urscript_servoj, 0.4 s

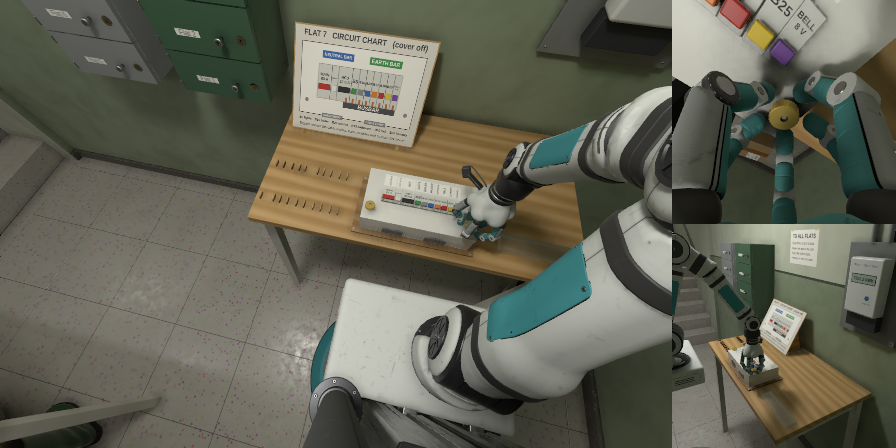R joints 12 7 137 0 36 91, 402 -73 90, 0 0 -100, -23 -97 0, 36, tips 0 -26 147, 25 -9 147, 16 21 146, -15 21 146, -25 -7 147. Torso joints 685. Base. Camera 2 201 760, 43 10 -90, 23 -97 0
servoj([0.2122, 0.1194, 2.3992, -0.0008, 0.6205, 1.5933])
rq_move(197)
set_thumb([0.000, -0.026, 0.147])
set_index([0.025, -0.009, 0.147])
set_middle([0.016, 0.021, 0.146])
set_ring([-0.015, 0.021, 0.146])
set_little([-0.025, -0.007, 0.147])
set_torso([0.685])
set_base([0.000, 0.000, 0.0000])

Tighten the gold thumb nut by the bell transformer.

servoj([0.2109, 0.1177, 2.4009, -0.0013, 0.6203, 0.7829])
set_thumb([0.000, -0.027, 0.146])
set_ring([-0.015, 0.021, 0.147])
set_base([0.000, 0.000, 0.0004])
